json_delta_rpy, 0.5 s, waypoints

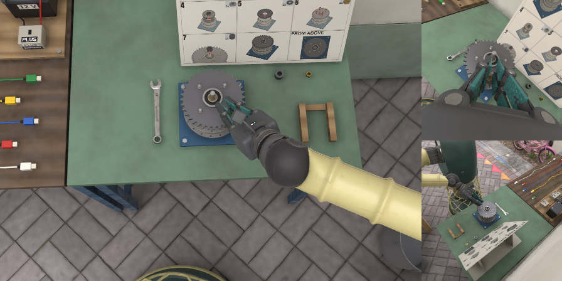R 627 42 163, 47 61 -64, 80 -61 0, 12. Camera 310 -22 1115, 25 8 -97, 31 -95 0

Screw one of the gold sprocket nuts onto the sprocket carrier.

{"arm": {"position": {"x": 10.2, "y": 6.4, "z": -1.5}, "rotation": {"roll": -0.1, "pitch": 0.0, "yaw": 0.0}, "grip": 0.00}}
